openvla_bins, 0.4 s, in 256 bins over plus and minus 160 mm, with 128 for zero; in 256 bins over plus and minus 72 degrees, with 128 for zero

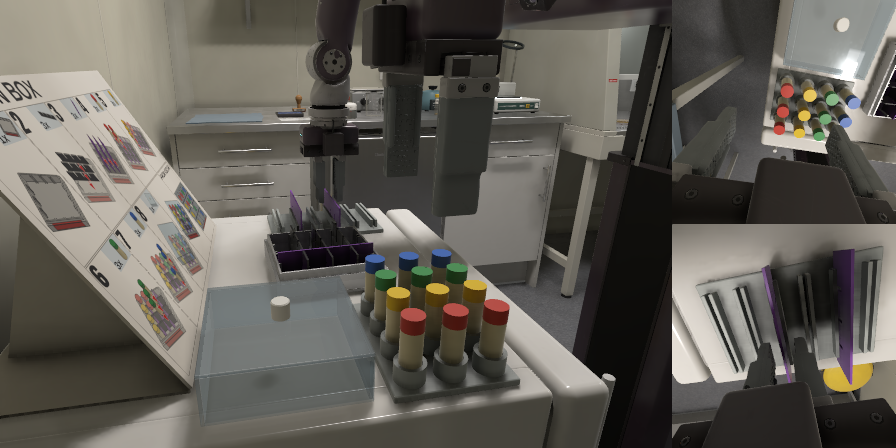R -12 -54 795, 0 94 34, -97 8 -21, 22. L 66 -35 330, 0 94 35, -20 -34 92, 94. Base. Camera 276, 0 -94 -34

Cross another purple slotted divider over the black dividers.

128 129 128 128 128 128 1 128 128 128 128 128 128 255 128 128 128
